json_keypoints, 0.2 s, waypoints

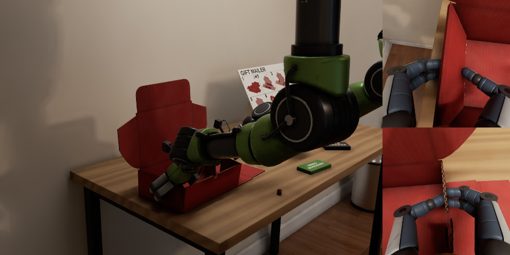R 553 -108 42, 72 3 -70, 5 -100 0, 0, tips 0 -7 127, 12 7 129, -12 7 131. L 501 124 34, 64 7 -76, 8 -100 -3, 33, tips 0 34 129, 12 -16 131, -12 -16 131. Base. Camera -264 811 501, 67 -69 -27, -72 -70 1
{"right": {"points": [466.9, -112.3, 125.3, 552.3, -98.3, 41.7, 553.4, -118.2, 41.8], "thumb": [0.0, -7.1, 127.2], "index": [11.5, 6.9, 129.1], "middle": [-11.5, 6.9, 131.1]}, "left": {"points": [423.8, 115.2, 125.2, 502.9, 97.3, 32.8, 498.8, 150.1, 34.4], "thumb": [0.0, 34.3, 128.8], "index": [11.5, -15.7, 130.7], "middle": [-11.5, -15.9, 130.6]}, "base": [0.0, 0.0, 0.000]}

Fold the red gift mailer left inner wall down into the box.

{"right": {"points": [468.0, -112.4, 121.5, 552.3, -97.8, 36.7, 553.3, -118.1, 36.7], "thumb": [0.0, 6.0, 120.9], "index": [11.5, -7.5, 121.6], "middle": [-11.5, -11.1, 114.2]}, "left": {"points": [425.9, 117.4, 121.5, 504.7, 103.0, 29.0, 500.9, 150.5, 30.6], "thumb": [0.0, 28.9, 127.7], "index": [11.5, -12.8, 129.3], "middle": [-11.5, -12.9, 129.1]}, "base": [-0.1, 0.0, 0.000]}
